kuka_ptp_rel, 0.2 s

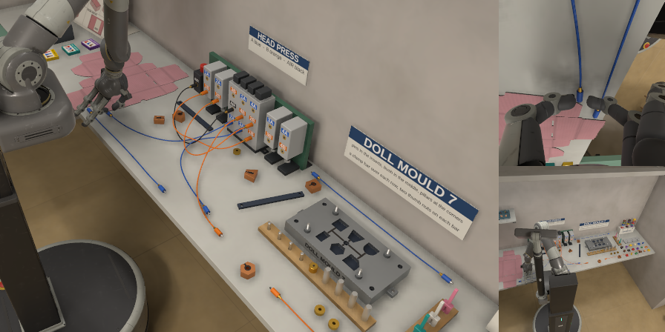R joints -18 51 21 122 -17 12 -151, 354 307 31, -14 19 -97, -96 -25 9, 17, tips 0 -22 157, 30 121 160, 0 18 159, -30 121 160. Torso joints 867. Base. Camera -28 -1224 1107, 42 62 -66, 86 -51 6

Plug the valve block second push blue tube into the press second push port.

PTP_REL {A1 -0.38, A2 2.86, A3 -0.78, A4 -1.44, A5 -1.54, A6 -1.19, A7 0.94}
GRIP(17.5)
SET_thumb({thumb_x 0.0, thumb_y -2.5, thumb_z 1.7})
SET_index({index_x 0.0, index_y 3.6, index_z -2.0})
SET_middle({middle_x 0.0, middle_y 4.5, middle_z 2.3})
SET_ring({ring_x 0.0, ring_y 3.5, ring_z -2.0})
